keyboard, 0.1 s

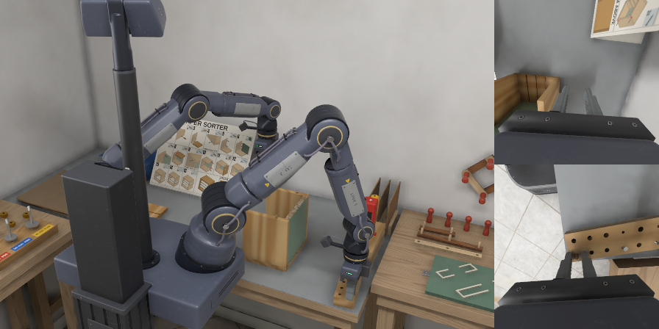R 294 974 1180, -1 100 0, 43 1 90, 18. L 65 809 1651, -2 100 0, 43 0 90, 30. Base. Camera 1019, 0 43 90, 100 0 0

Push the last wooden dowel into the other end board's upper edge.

R> x18
